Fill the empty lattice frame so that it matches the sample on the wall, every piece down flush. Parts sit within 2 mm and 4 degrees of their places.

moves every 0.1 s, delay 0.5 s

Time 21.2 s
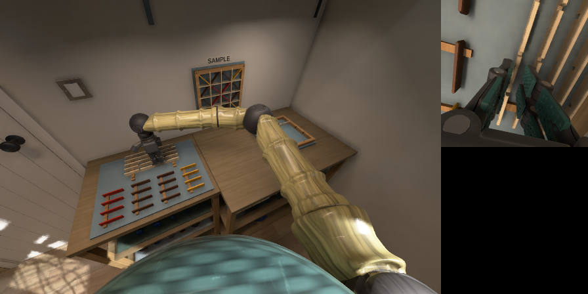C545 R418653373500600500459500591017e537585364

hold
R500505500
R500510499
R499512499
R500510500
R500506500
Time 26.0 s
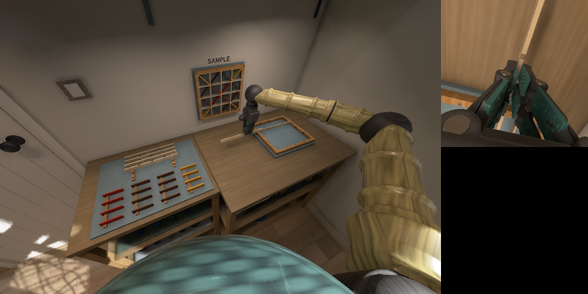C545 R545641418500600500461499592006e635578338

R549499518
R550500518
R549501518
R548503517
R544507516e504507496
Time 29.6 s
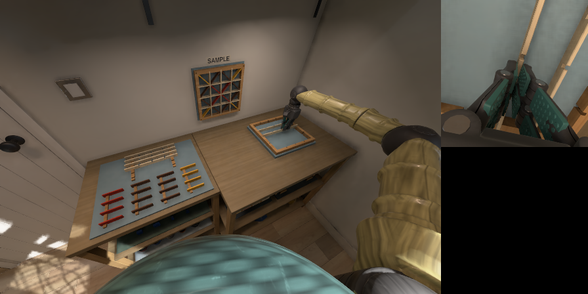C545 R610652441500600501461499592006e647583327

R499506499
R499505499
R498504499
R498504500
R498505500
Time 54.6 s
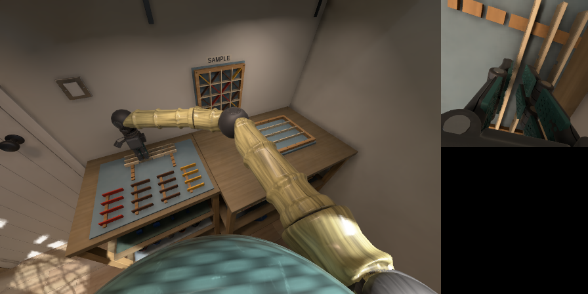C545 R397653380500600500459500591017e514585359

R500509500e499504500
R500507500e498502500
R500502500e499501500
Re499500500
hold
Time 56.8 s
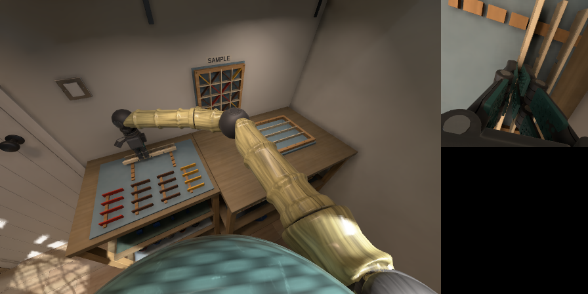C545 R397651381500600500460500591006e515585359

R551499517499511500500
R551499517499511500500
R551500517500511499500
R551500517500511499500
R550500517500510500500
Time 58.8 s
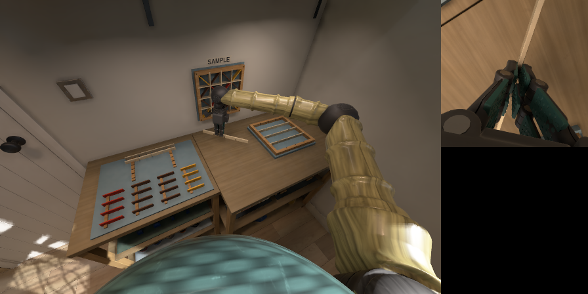C545 R503642415498600501535499593006e607580354

R551499517501510500500
R551499517501511499500e521502486
R550499516500511499500
R549500517500511500500
R550500517501511500500
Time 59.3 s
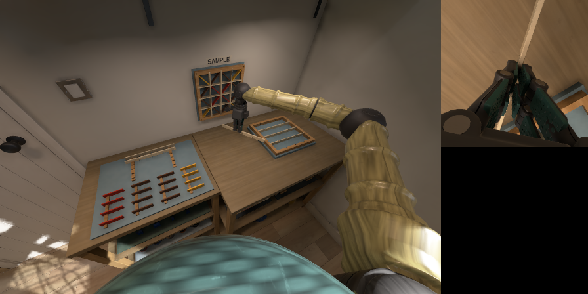C545 R531642424499600501554500584006e623580346

R550499516501510499500
R551499516500510499500e512502490
R550499517500511500500e509504493
R550500517501511500500
R550500517501510499500
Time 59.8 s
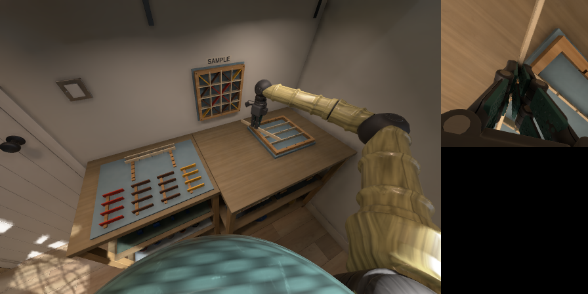C545 R559642433499600502570500572006e634580338

R550501516501510499500
R549503516501511499500
R546507515501510499500
R538511513500508499500
R523514508500505499500
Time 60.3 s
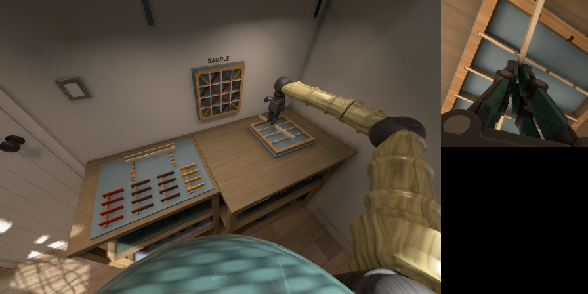C545 R585641442499600502582500558006e640580333

R508514503e499509500
R501509500
hold
hold
hold
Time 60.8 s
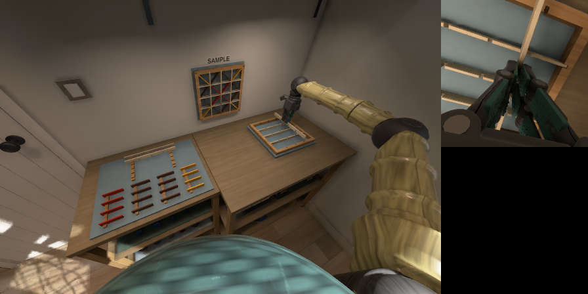C545 R613644451499600502592500540006e640580333

hold
hold
R498498499
hold
hold
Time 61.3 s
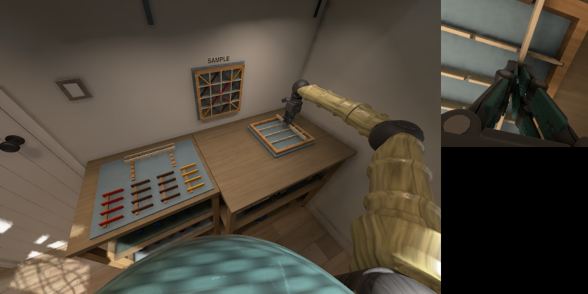C545 R615648452500600503592499539006e640583333

hold
R498502500
R497504500
R498505500
R499504499
R500503498
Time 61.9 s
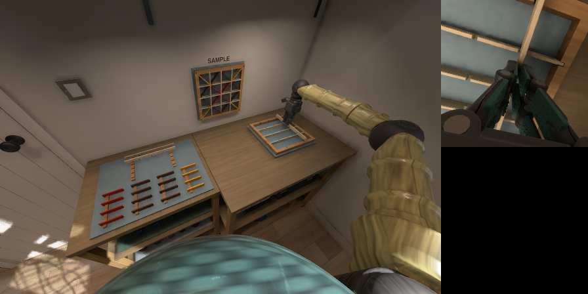C545 R615648452500600503592499539006e640583333

R500503498
R500503499
R500502499
R500502500
R500502500
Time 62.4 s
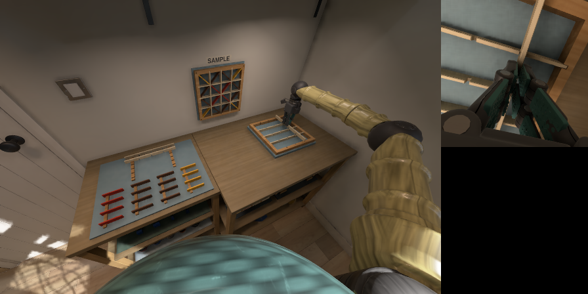C545 R615650452500600502592499539006e640583333

R500503500
R500503500
R499503500
hold
hold
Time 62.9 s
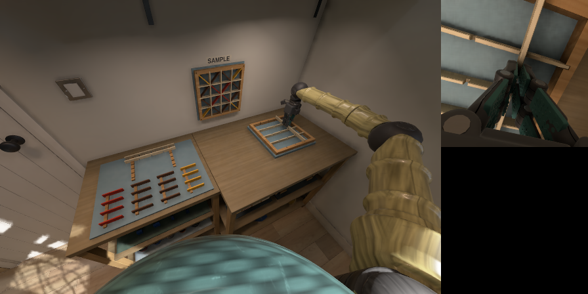C545 R615652451500600503592499539006e641584333

hold
R500495500
R500490500
R499486500
R499487499
R499494500499500500500
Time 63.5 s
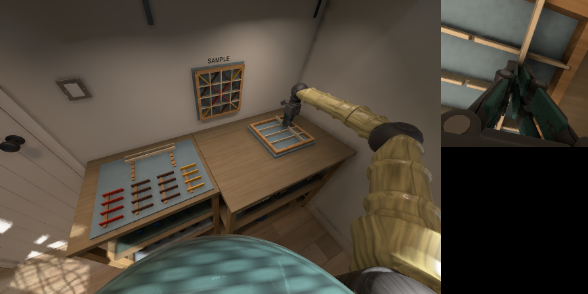C545 R615652452500600504592499539006e641584333

R500501502
hold
hold
hold
hold
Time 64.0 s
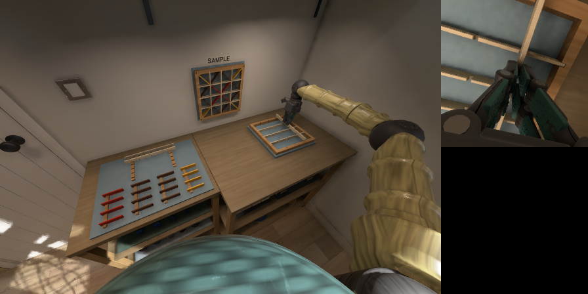C545 R615648451500600503592499539006e641582333

R499500500
hold
R499500500
hold
hold
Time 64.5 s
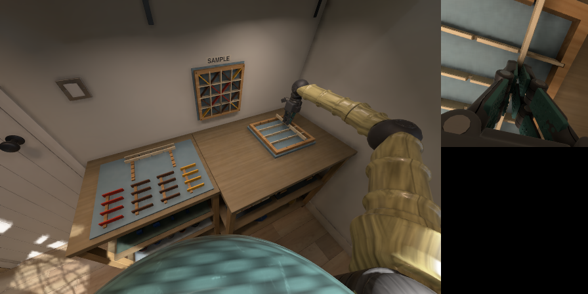C545 R615648452500600502592499539006e640582334

hold
R499501499499500500500
R498503499
R498505499
R500504499
R500503499
R500503498
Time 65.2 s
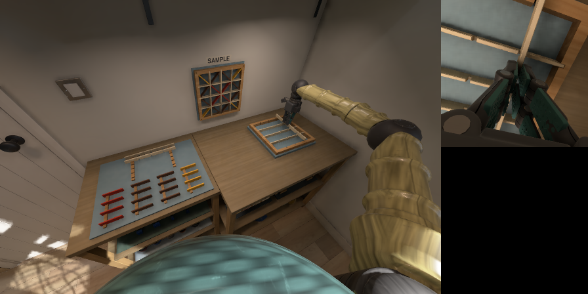C545 R615649452500600502592499539006e639582334

R500503498
R500503499
hold
R500502500
R499502500
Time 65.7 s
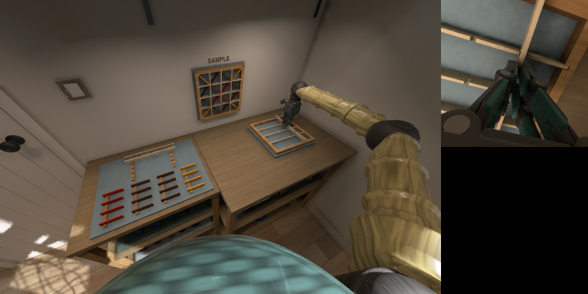C545 R615651452500600501592500539006e639583334

R499502500
hold
hold
hold
hold
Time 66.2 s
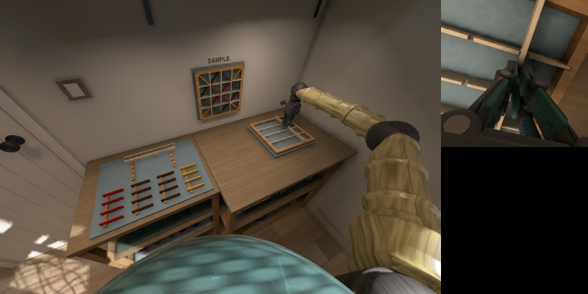C545 R615653452500600501592500539006e639584334

hold
R499498499
hold
hold
hold
R499500500499500500500
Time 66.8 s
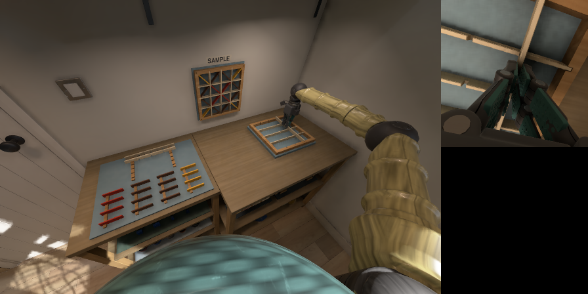C545 R615653452500600501592500539006e639584334

R499502500497500500500
R499503500
R499503499
R499503499
R499504499
R499505499
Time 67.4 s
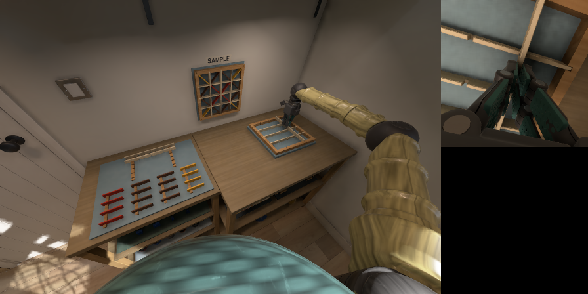C545 R615653452500600500592500539006e639584334

R499504499
R499502499
hold
hold
R499500499500500499510
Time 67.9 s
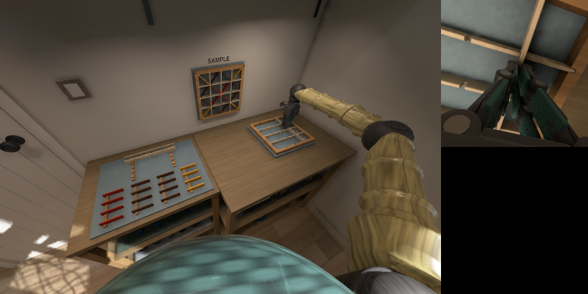C545 R615655452500600498592501539006e637585336

R499500499500500499507
hold
R500498500
R500497500
R499490500
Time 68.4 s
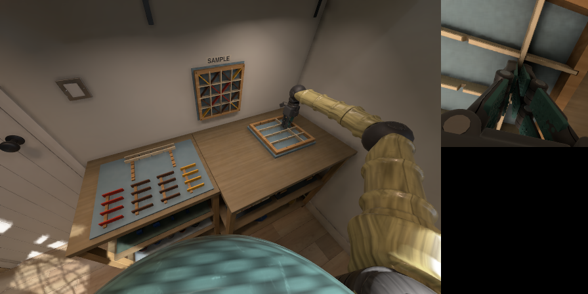C545 R615656452500600499592501539006e638585335

R498482499
R491477497500498500500
R481477494500496500500
R466481490500494500500
R454487487500491500504e500498501
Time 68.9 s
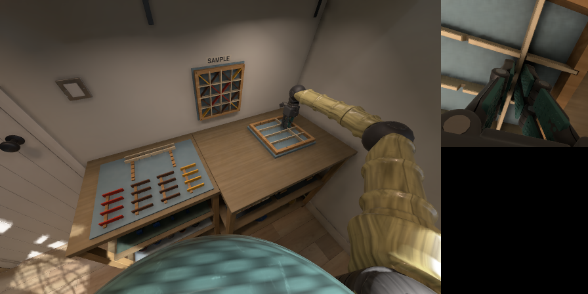C545 R615656451501600498592500539013e638585335

R448493485500489500500e498501502
R447496484499489501500e495500504
R447498484499489501500e493500506
R446500484500489500500e491500507
R446500484500489500500e489500509
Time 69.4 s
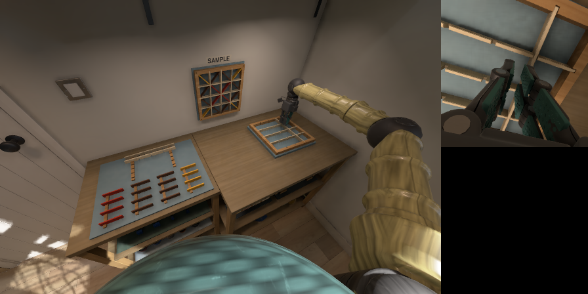C545 R607646449501600499590500544013e639580335

R446499484499489501500e487500510
R447500484499489501500e485501511
R447500484500489500500e484501512
R447500484500490500500
R447499484500490501500
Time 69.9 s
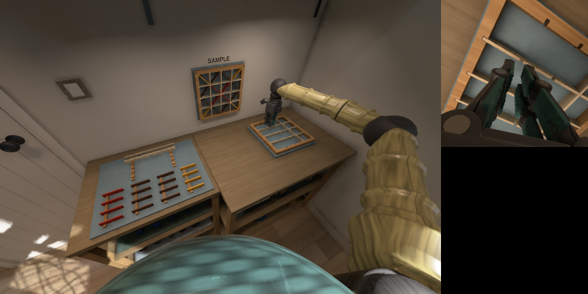C545 R578644441501600499579499561017e636580337

R447499484500489501500
R447500484500489500500e476502515
R447500485500489500500
R446500484499489501500
R447499484499489501500
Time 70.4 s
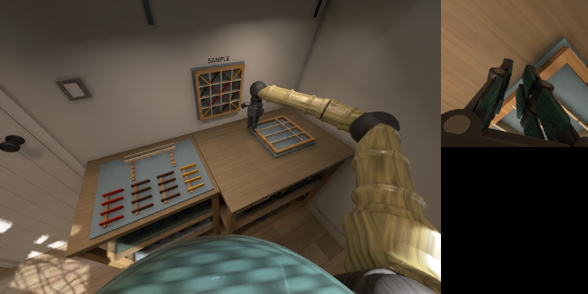C545 R552644433501600499566500575017e628580343

R447499484500489500500e470501514
R447500484500489500500e468503514
R447500484500489501500e466502514
R447500484500489501500e466501512
R447499484500489500500e463500512
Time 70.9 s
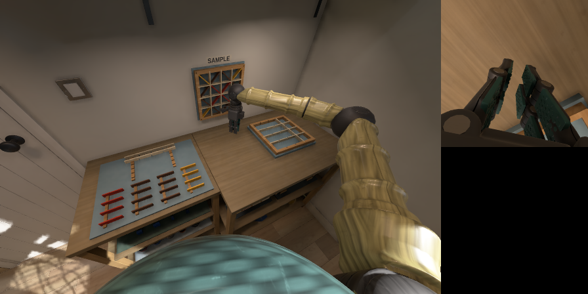C545 R520644424501600499547500588017e614580351

R446500484500489500500e461501511
R447500484500489500500e461501510
R448500484500489501500e461501508
R448499484500489501500e459501507
R447500484500490500500e457500506
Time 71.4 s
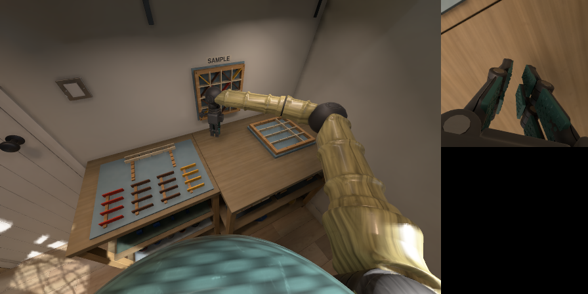C545 R492644416500600499528500596017e596580359

R447500484500490500500e455500504
R447499484501489501500e455501503
R448499484501489501500e454501501
R448500484500489500500e453501499
R447500484500489500500
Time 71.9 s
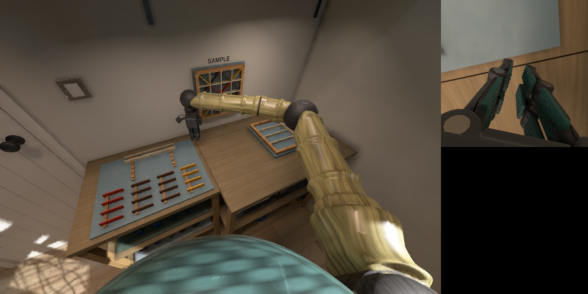C545 R462644407500600499507501600017e573581364

R447501484500489501500
R447501484500489501500
R448503484501489501500
R449505484501489501500
R453510485500490500500e454510486
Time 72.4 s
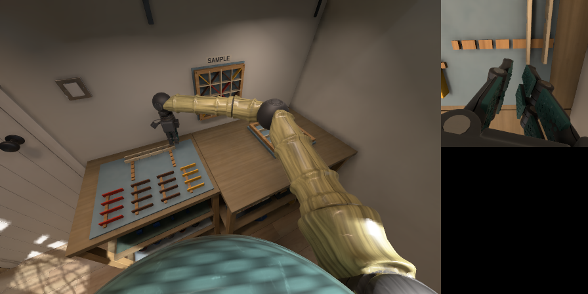C545 R434643399501600499487501599017e548581365

R460515488500492500500
R476518493501495501500
R492518497
R500509501
hold
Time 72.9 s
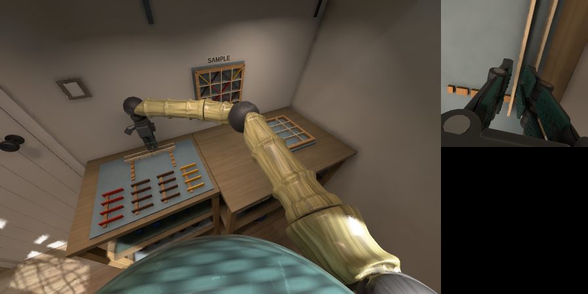C545 R405645391500600499466501594017e521581361

hold
hold
hold
R500500500
R500501500
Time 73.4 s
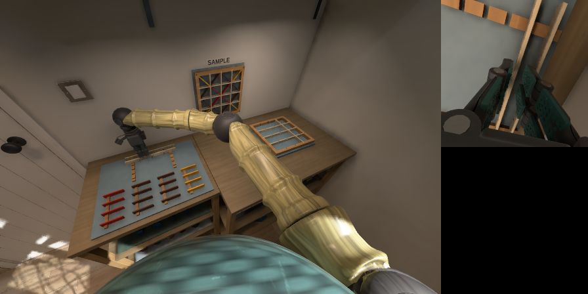C545 R393655387500600499459501591017e509589356

hold
hold
hold
hold
R500505499
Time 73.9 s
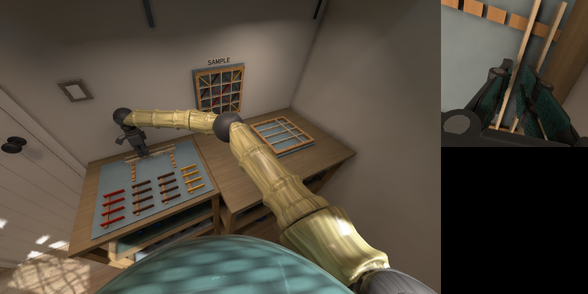C545 R393655387500600499459500591017e509589357

R500510499
R500512500
R499510500
R500506500
R500502500
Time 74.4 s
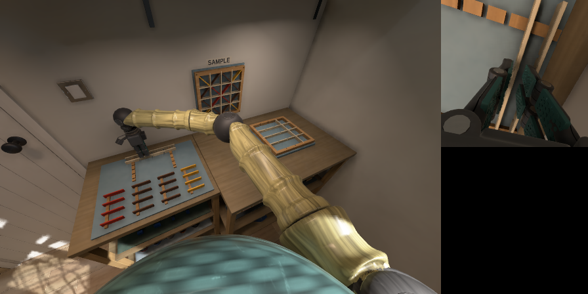C545 R393655388500600499459500591017e509589357

hold
R500500500500500500483
hold
hold
hold
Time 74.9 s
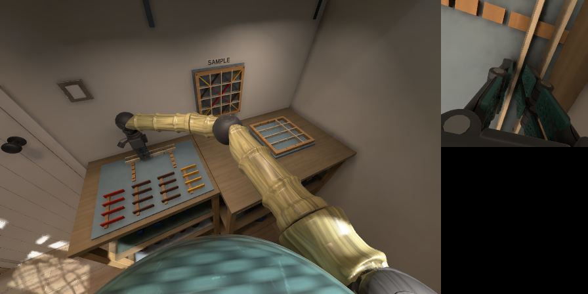C545 R393660387500600499459501591017e509591356

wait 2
R500496500
R500491500
R501482500
R503475500500501500500
R515470504500504500500
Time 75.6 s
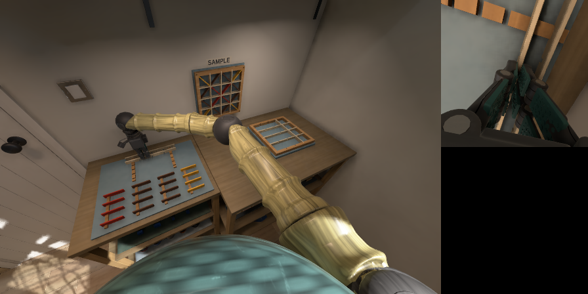C545 R393661387500600499459501591006e509592356

R529470508500506500500
R541476513499509500500
R548485514499510500500
R550492515499511500500e550498511
R551496515499512500500e549501509
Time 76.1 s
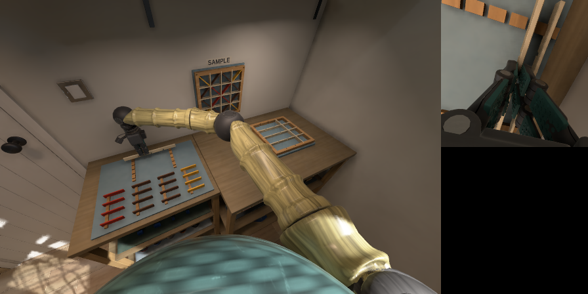C545 R395652388500600500460500592006e510588357

R552499515499512500500e548502507
R552499515500511500500
R551500514500511499500
R551500515500511499500
R551500515499511500500
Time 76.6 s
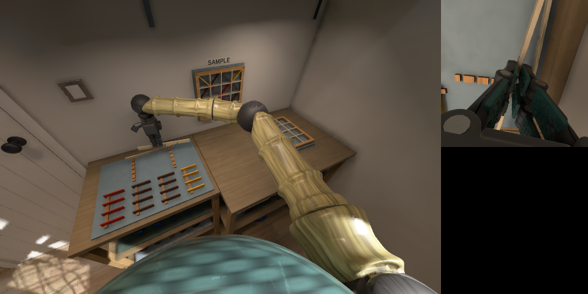C545 R418642394499600500477500597006e532581363

R551500515499512500500e546501497
R551500515500512500500
R550500515500511500500
R550499514500511500500
R550500514500511499500e539502492
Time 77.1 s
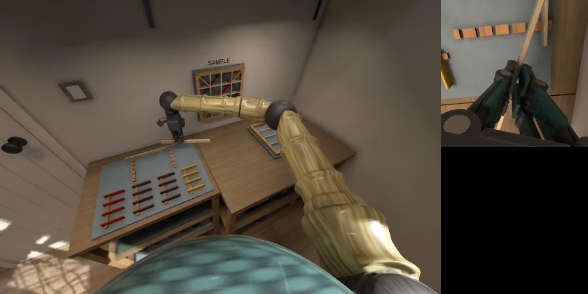C545 R446643402499600500498500600006e558581365

R551500515500511499500e539503490
R550501515499511500500e538501489
R550499514500511500500e536499489
R550499514500512500500e535502487
R550500515500512500500
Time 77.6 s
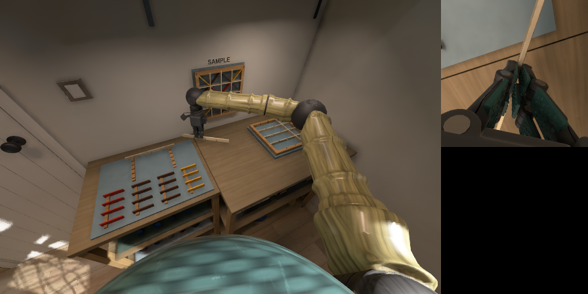C545 R474642410498600501520500598006e583580362

R551500515500511500500
R551500515500511499500
R550499515500511499500
R549499514500511500500e527502485
R550499514500511500500e527502485
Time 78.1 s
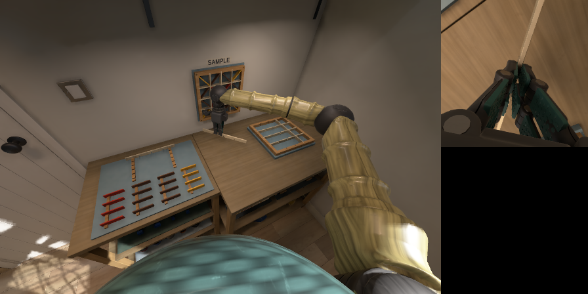C545 R502643418498600500541501591006e603582356

R551500514500511500500e524501485
R550499515501511500500e524499485
R550500514501512499500e521499487
R550499514500512499500e518500487
R550499515500511500500e517499488
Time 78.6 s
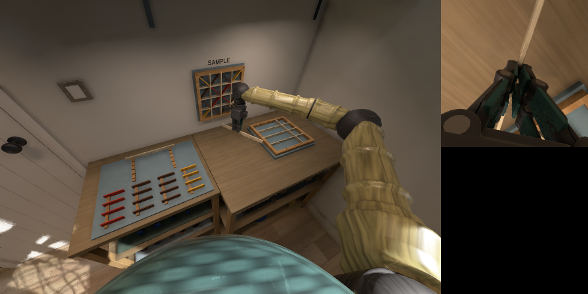C545 R530642426498600501559501580006e620581348

R550500514500511500500e516500487
R550500514500511500500e514502489
R550500514501511499500
R550502514501511499500
R549503514501511500500
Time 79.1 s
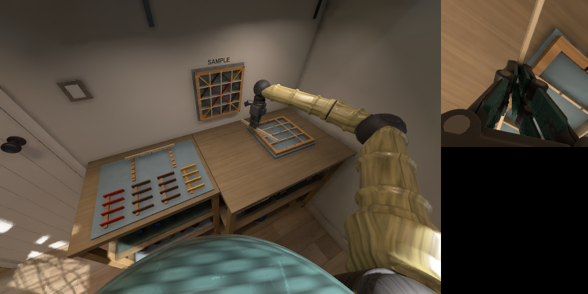C545 R558642434498600501575501566006e632581340

R544507513500510500500
R538511511500509499500
R523514507
R509514502501502499500e501510499
R501508500e501508499
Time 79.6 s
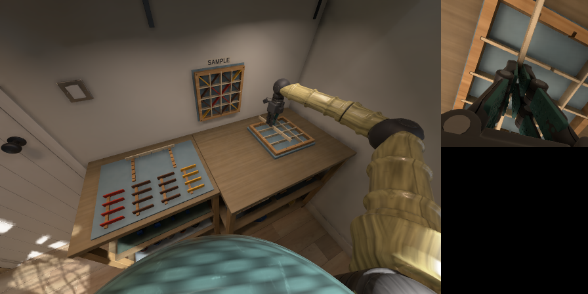C545 R586643441498600502587501548006e640581334

Re501501499
hold
hold
hold
hold
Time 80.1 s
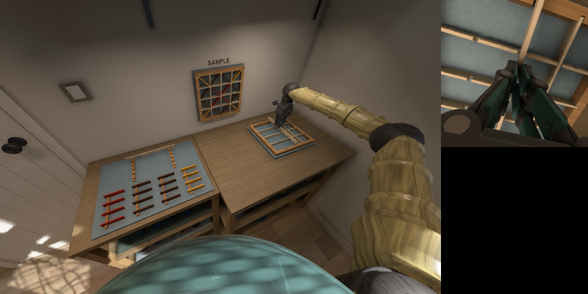C545 R599651445499600502592500539006e642585332

hold
R498499499
hold
hold
hold
R499503500
